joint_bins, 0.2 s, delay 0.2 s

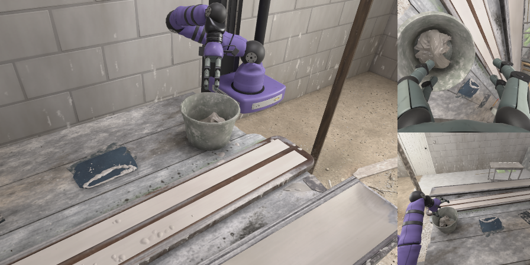R joints 137 75 125 129 105 -80 -142, 246 -364 242, 43 -33 -84, 67 -51 54, 110, tips 18 -63 146, 18 63 146, -18 63 146, -18 -64 146. Torso joints 456. Camera 1031 -956 752, -66 46 -59, 55 83 3

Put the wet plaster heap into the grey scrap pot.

129 127 132 128 128 129 128 224 128 128 128 128 128 128 128 128 128 128 128 128 128
